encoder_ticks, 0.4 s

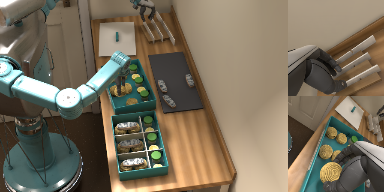R joints 92 22 -79 84 95 -78 -32, 507 -49 104, 1 -24 -97, -4 97 -24, 46, tips 15 16 124, 21 78 125, 4 78 125. L joints 118 68 -116 88 65 -62 63, 576 497 117, 0 0 -100, -83 -56 0, 22, tips 16 -28 125, 21 -65 126, 4 -66 125. Torso joints 275. Base. Camera 746 -1333 1386, -7 70 -71, 99 10 0
3095,2301,1151,2999,3130,1155,1679,46,15,16,124,21,78,125,4,78,125,3390,2818,730,3048,2786,1345,2763,22,16,-28,125,21,-65,126,4,-66,125,275,0,0,2048

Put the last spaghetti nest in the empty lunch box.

3096,2299,1150,2998,3130,1154,1681,32,16,27,123,20,71,124,4,75,125,3389,2820,730,3048,2786,1347,2762,22,16,-29,124,21,-65,126,4,-65,125,275,-1,5,2039
